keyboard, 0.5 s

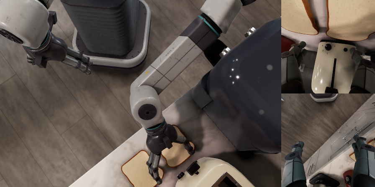R -216 650 232, 0 100 0, 99 0 -11, 126, tips 0 -75 146, 12 74 147, -12 74 147. L 93 811 -29, 37 67 -65, 80 13 58, 115, tips 0 67 146, 12 -65 147, -12 -65 147. Camera 871, -1 97 23, 100 1 0

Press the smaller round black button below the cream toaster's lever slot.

R> a2 w1 L> a26 r70 w67 z11 thumb 0 0 1 index 0 -3 0 middle 0 -3 0
